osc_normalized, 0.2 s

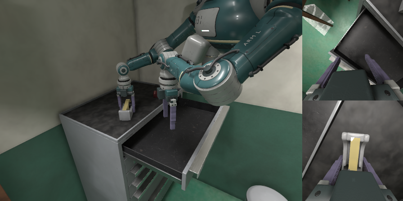R 390 -287 986, 0 0 -100, 96 -26 0, 58. L 241 -9 1066, 0 0 -100, 0 -100 0, 80. Camera 400 506 1405, -16 -89 -43, -98 20 -5

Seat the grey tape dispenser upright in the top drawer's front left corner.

[0.002, -0.002, 0.094, 0.000, 0.000, 0.000, -0.20, 0.000, 0.000, 0.000, 0.000, 0.000, 0.000, -1.00]
